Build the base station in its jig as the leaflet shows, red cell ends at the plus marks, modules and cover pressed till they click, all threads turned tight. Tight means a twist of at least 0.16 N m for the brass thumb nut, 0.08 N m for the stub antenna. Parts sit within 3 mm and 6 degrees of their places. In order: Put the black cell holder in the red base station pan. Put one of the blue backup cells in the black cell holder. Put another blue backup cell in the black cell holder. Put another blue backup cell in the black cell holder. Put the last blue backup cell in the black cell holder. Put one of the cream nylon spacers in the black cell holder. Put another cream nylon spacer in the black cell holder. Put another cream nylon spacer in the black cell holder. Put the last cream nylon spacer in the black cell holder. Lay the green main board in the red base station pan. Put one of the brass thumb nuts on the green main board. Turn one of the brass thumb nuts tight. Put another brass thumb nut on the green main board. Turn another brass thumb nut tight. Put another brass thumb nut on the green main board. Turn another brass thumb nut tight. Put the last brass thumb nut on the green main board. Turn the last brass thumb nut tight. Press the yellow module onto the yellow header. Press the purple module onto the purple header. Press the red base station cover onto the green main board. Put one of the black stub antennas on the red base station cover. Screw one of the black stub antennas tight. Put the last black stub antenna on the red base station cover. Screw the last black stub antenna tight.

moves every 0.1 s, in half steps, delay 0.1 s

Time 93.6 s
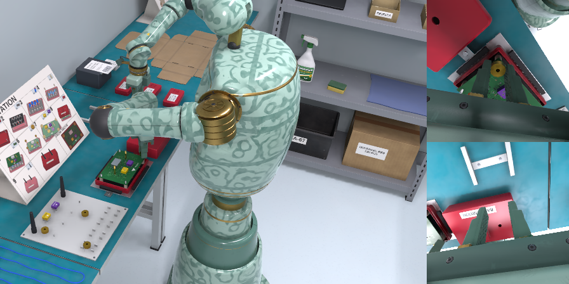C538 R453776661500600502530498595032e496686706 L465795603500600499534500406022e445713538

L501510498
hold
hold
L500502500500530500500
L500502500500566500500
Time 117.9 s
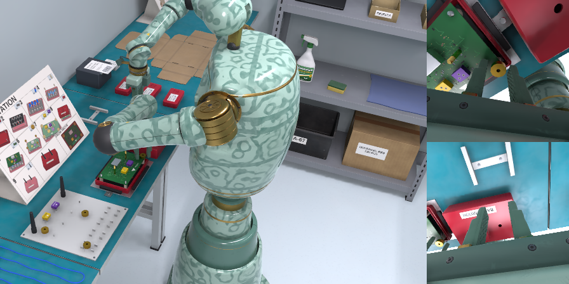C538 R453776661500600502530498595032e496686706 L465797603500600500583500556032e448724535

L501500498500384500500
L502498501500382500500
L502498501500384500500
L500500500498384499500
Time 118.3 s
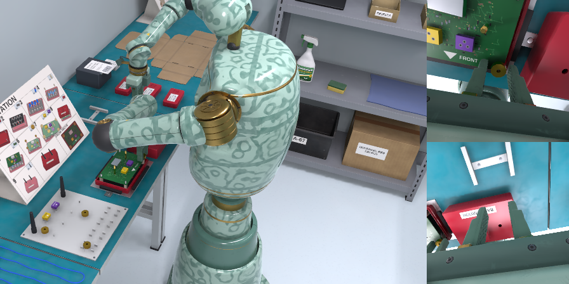C538 R453776661500600502530498595032e496686706 L465797603500600500508500600032e447722535

L501500498498382499500
L501498498500386500500
L502498501500384500500e500498500
L500500500500382500500
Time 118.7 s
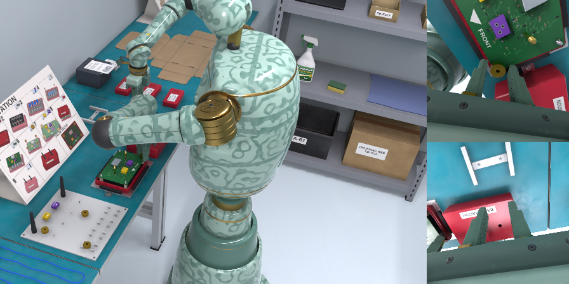C538 R453776661500600502530498595032e496686706 L465797603500600500427500568032e447720536

L501500498500384500500
L501498498500382500500
L502498501498384499500
L502500501498384499500
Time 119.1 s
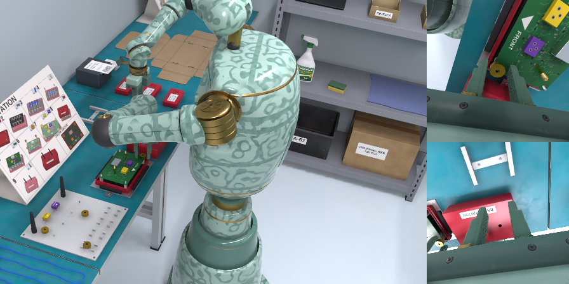C538 R453776661500600502530498595032e496686706 L465797603500600500400500496032e446719536

L501500498500384500500
L501498498500384500500
L500498500500384500500
L500498500500386500500
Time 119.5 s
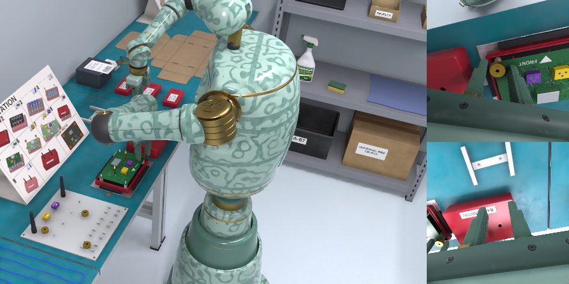C538 R453776661500600502530498595032e496686706 L465797603500600499441500420032e446717537

L502500501500398500500
L503500500500416500500
L501498498500436500500
L500498500500456500500
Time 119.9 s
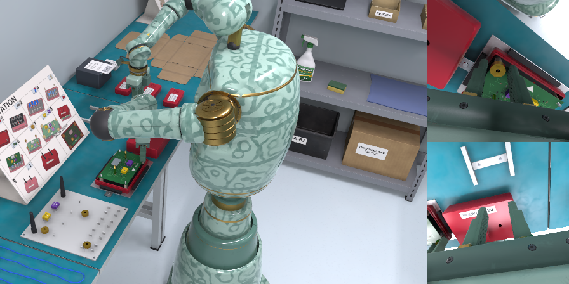C538 R453776661500600502530498595032e496686706 L465797603500600499520499402032e445714539

L500500500500478500500
L500500500500494500479
hold
hold
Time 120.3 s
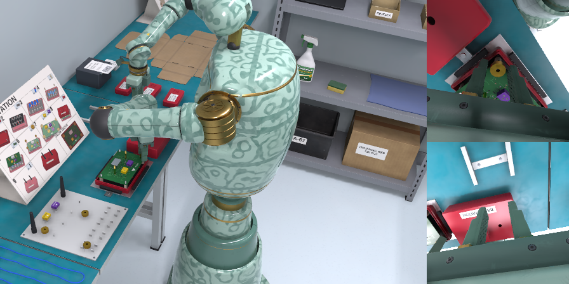C538 R453776661500600502530498595032e496686706 L465797603500600499534499406021e445714539

hold
L501498498500506500500
L501498498500530500500
L501498498500562500500
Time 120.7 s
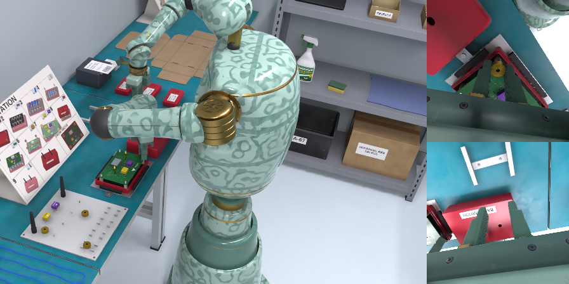C538 R453776661500600502530498595032e496686706 L465797603500600499530499404020e445714539

L500498500500588500500
L500498500500604500500e503514492
L500498500500612500500
L500500500500614500500
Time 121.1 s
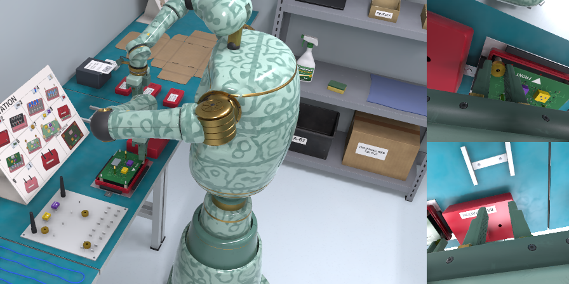C538 R453776661499600502530498595032e496686706 L465797603500600499461499408020e446717538

L500498500500614500500
L501498498500614500500
L501500498500612500500
L501500498501614498500
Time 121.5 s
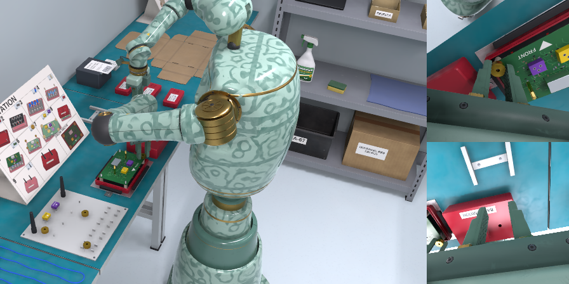C538 R453776661500600502530498595032e496686706 L465797603500600499408500461020e446718537

L500500500501612498500
L498500499500612500500
L498500499500614500500
L498500499500614500500
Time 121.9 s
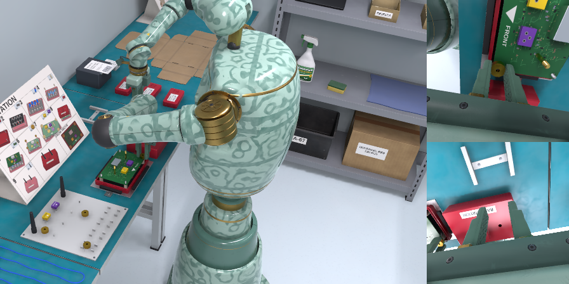C538 R453776661499600502530498595032e496686706 L465797603500600499417501555020e447720536

L500500497500612500500
L500500497500614500500
L498500499500614500500
L498500499500616500500
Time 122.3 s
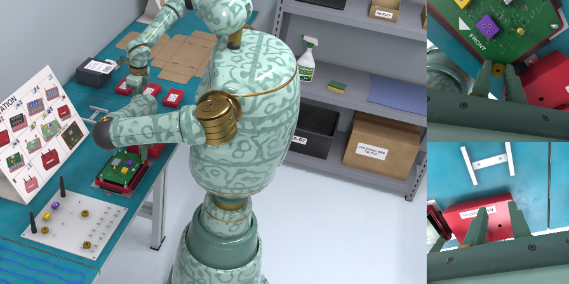C538 R453776661500600502530498595032e496686706 L465797603500600499488501599020e447722536

L498500499500614500500
L498500499500614500500
L498500499500612500500
L498500499500612500500
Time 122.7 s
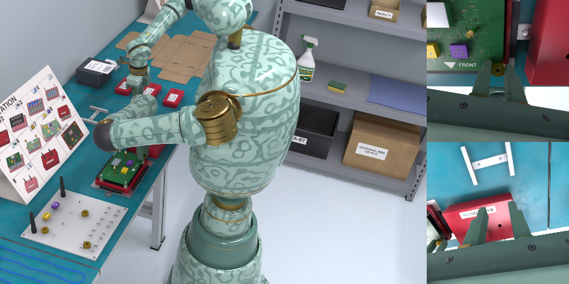C538 R453776661499600502530498595032e496686706 L465797603500600499569501573020e448723535

L498500499500600500500
L498500499500586500500
L498500499500564500500
L498500499500544500500
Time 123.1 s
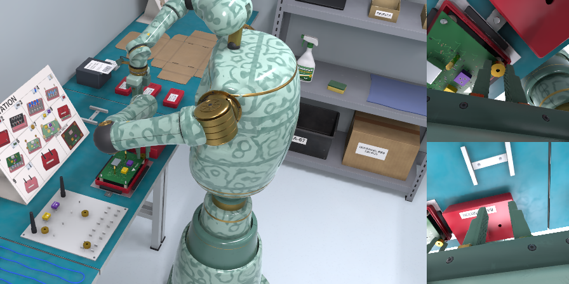C538 R453776661499600502530498595032e496686706 L465797603500600499599500511020e448724535

L498500499500524500500
hold
hold
L498500499502502501511
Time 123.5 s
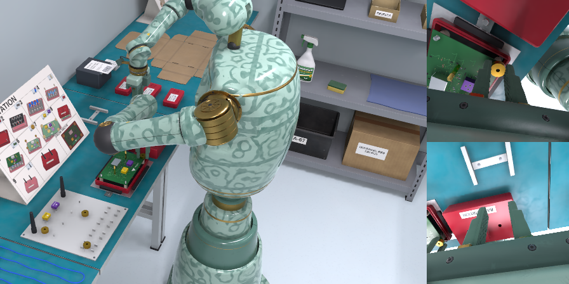C538 R453776661499600502530498595032e496686706 L465797603500600499600500497020e448724535

hold
hold
hold
L503496500
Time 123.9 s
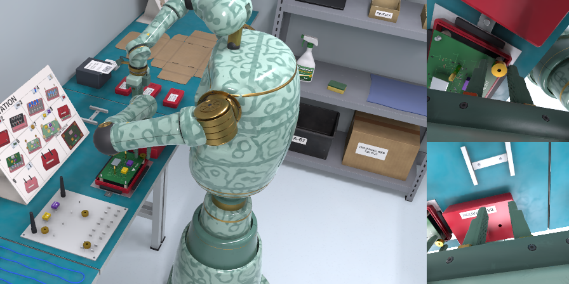C538 R453776661500600502530498595032e496686706 L464797603500600500600500496031e448724534

L501482498
L497464493500494500500
L484452471500468500500
L470448446498442499500
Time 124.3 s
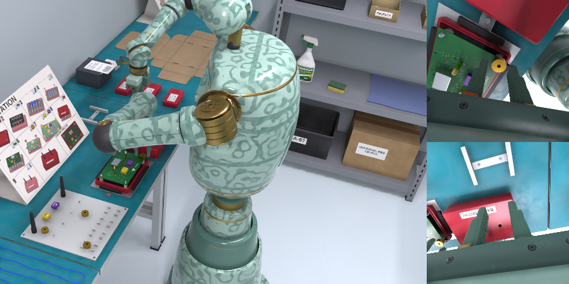C538 R453776661500600502530498595032e496686706 L464793603500600500600500498031e447722534

L457462422498420499500e484464419
L448480408500404500500
L447494405500400500500
L446500404498396499500
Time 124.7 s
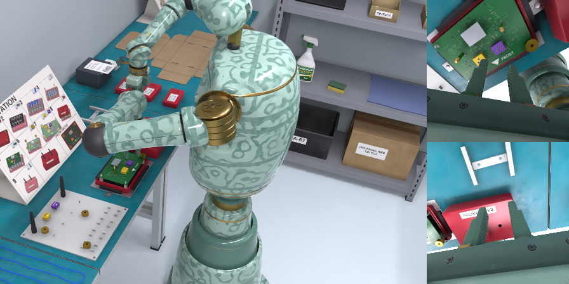C538 R453776661500600502530498595032e496686706 L455785587500600500585500552031e444714517

L447502405498398499500
L446500404500398500500
L446500404499400502500
L447502405497402500500
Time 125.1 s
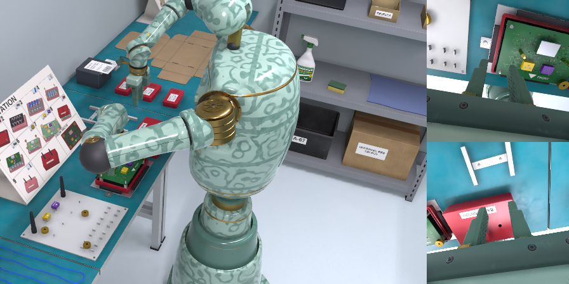C538 R453776661499600502530498595032e496686706 L442785563500600500512500599031e449709491

L449506409498404499500
L452514413500408500500
L458528425500420500500
L464540437500432500500
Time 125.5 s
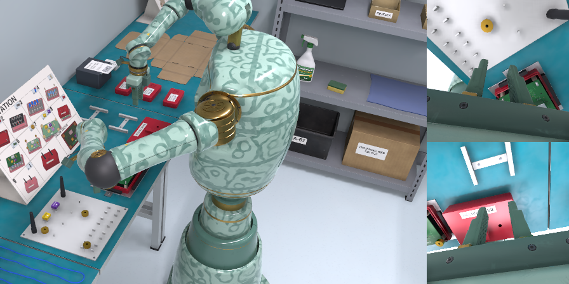C538 R453776661499600502530498595032e496686706 L432787546500600500451500587031e455707481

L478540462499460502500
L490536483497484500500
L498524496
L501512498
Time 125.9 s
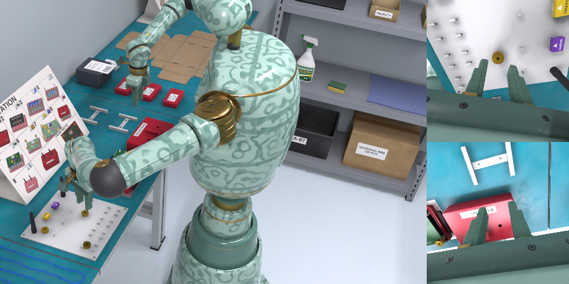C538 R453776661500600502530498595032e496686706 L426797536501600499424501565031e457711478

hold
L502500501502500501500
hold
hold
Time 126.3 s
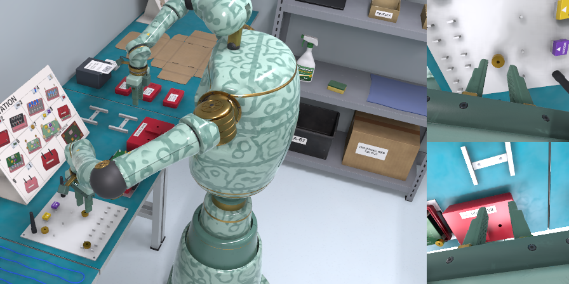C538 R453776661499600502530498595032e496686706 L426798536500600500424500565031e458712478

L500514500500488500500
L500530500500478500500
L500534500500484500500
L502528501500494500500
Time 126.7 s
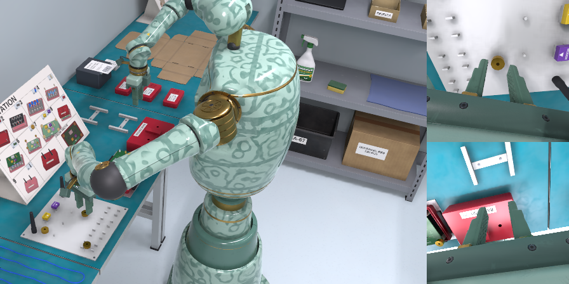C538 R453776661500600502530498595032e496686706 L426802536500600500418500557031e457714479

L503516500
hold
hold
L500498500500500500480
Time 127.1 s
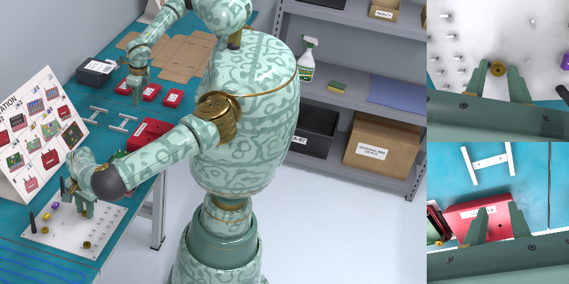C538 R453776661499600502530498595032e496686706 L426805536500600500417500556031e457715480

hold
hold
hold
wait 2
L503484502500492500500
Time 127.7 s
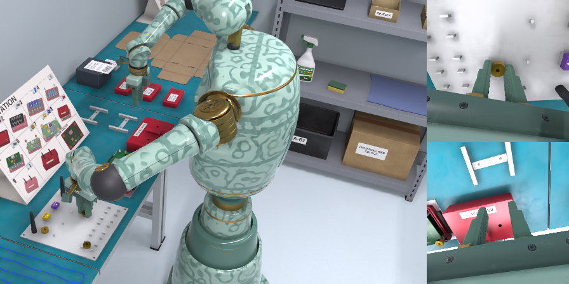C538 R453776661500600502530498595032e496686706 L426805536500600500417501556020e457715480

L507468507500480500500
L514464518500456500500
L525470528500430500500
L529474535500412500500e487484515
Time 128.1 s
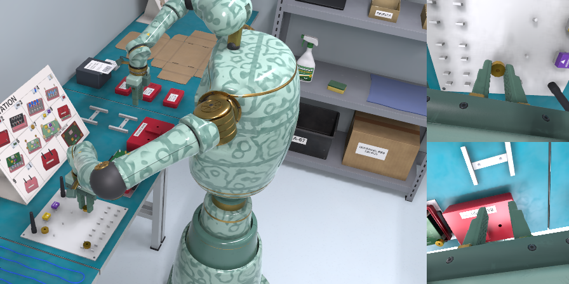C538 R453776661500600502530498595032e496686706 L429799539500600500405500533020e457712480

L531480539500404500500e483486520
L532482541500400500500e484490523
L534486539501400498500
L532486538501398498500
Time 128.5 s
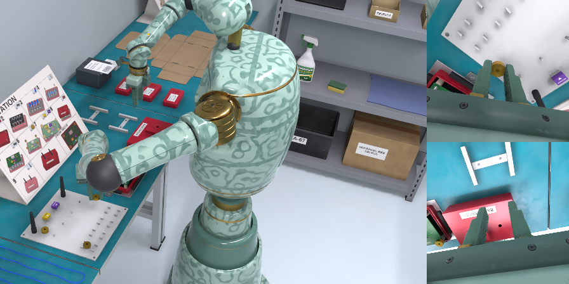C538 R453776661500600502530498595032e496686706 L435794548499600499408499460020e453710484

L534486539501398498500
L532486541500398500500
L532486541500400500500
L532488538501402498500
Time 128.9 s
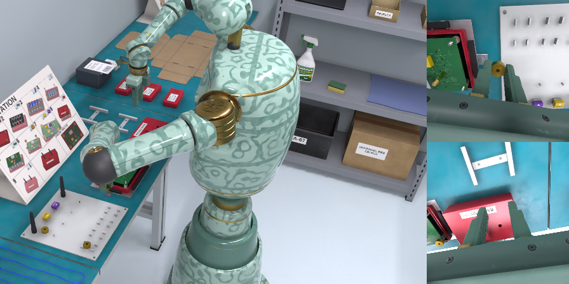C538 R453776661500600502530498595032e496686706 L442792557500600499463499407020e449709491

L530490537501406498500
L527496534500414500500
L525502530500422500500
L519508521502444501500
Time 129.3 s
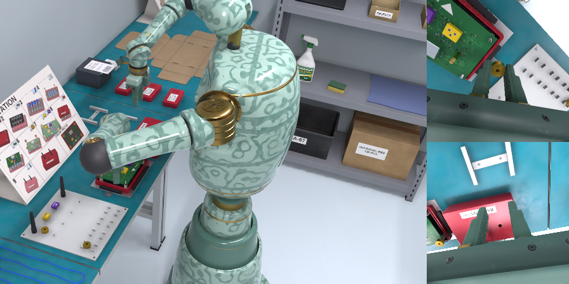C538 R453776661500600502530498595032e496686706 L449790565500600499531499405020e447709498

L512514514502464501500
L505512506500482500500
L502506501
hold
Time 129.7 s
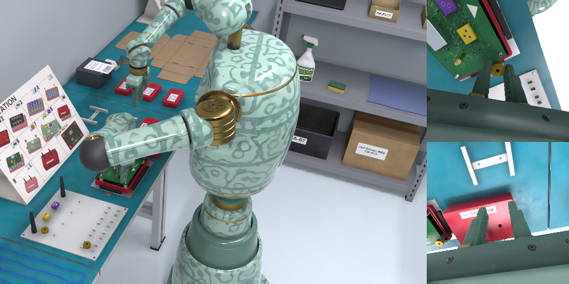C538 R453776661500600502530498595032e496686706 L451793567500600499552499415020e446710500

L501500498
L501500498
hold
L503500502500498500500
L513500507
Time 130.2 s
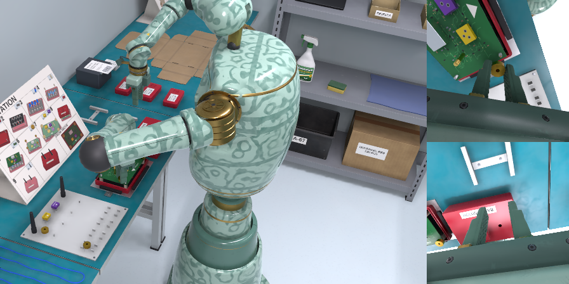C538 R453776661500600502530498595032e496686706 L451793567500600499552499415020e446711500

L522502511
L517506507
L508508503
L502512501
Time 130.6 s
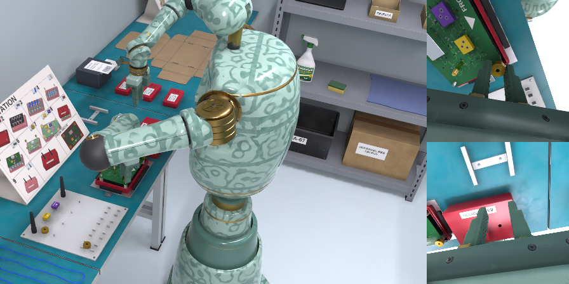C538 R453776661500600502530498595032e496686706 L454795569500600499553499415020e446712502

L500516500
hold
hold
hold
L500502500501532498500
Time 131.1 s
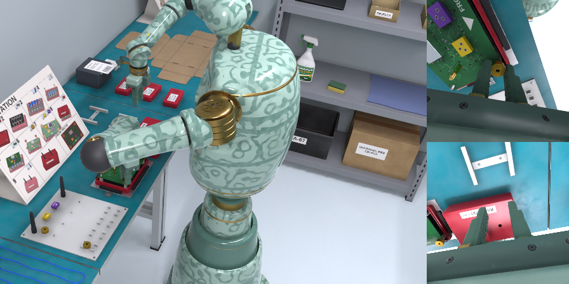C538 R453776661499600502530498595032e496686706 L454796569500600499553499415020e446713503

L500502500501566498500
L500502500500590500500
L500502500500610500500
L500502500500616500500
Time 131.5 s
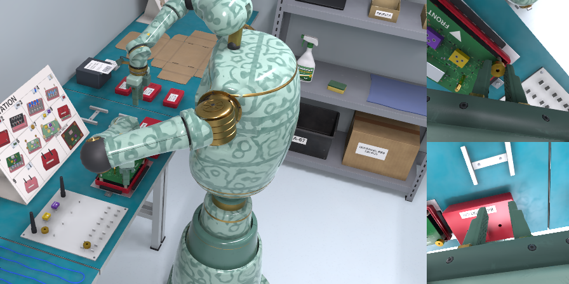C538 R453776661499600502530498595032e496686706 L454797569500600499501499400020e446713502

L500502500500618500500
L500502500500618500500
L502502501501616498500
L502502501501620498500
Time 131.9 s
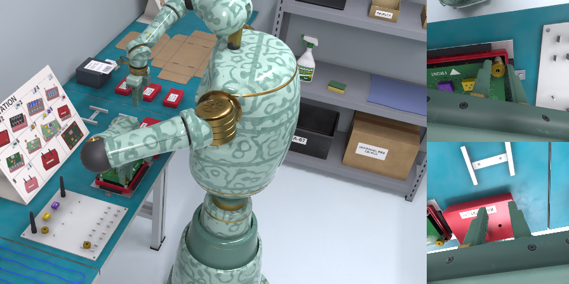C538 R453776661499600502530498595032e496686706 L454797569500600499423500437020e446713502

L502502501502618501500
L502502501502618501500
L502502501501616498500
L502502501500618500500
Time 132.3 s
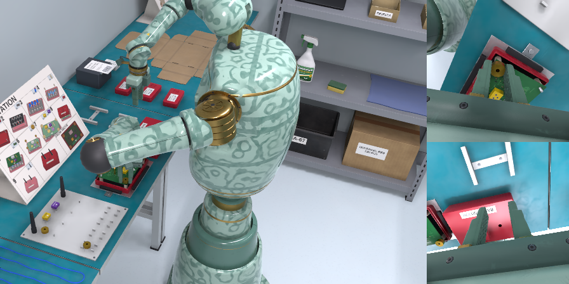C538 R453776661500600502530498595032e496686706 L454797569500600499402500521020e446713502

L502502501500618500500
L502502501501618498500
L502502501501618498500
L502502501500620500500e498496503
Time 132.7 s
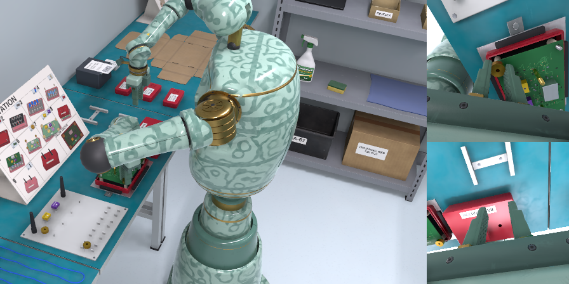C538 R453776661500600502530498595032e496686706 L454797569500600499445501584020e446713502

L502502501502618501500
L502502501500618500500
L503502500500618500500
L503502500501616498500
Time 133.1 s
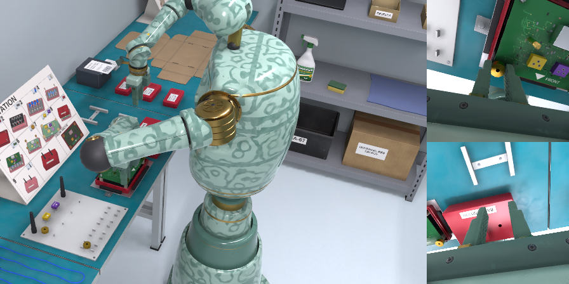C538 R453776661500600502530498595032e496686706 L454797569500600499542501591020e446713503

L503502500501616498500
L503502500501604498500
L503502500501590498500
L503502500501566498500
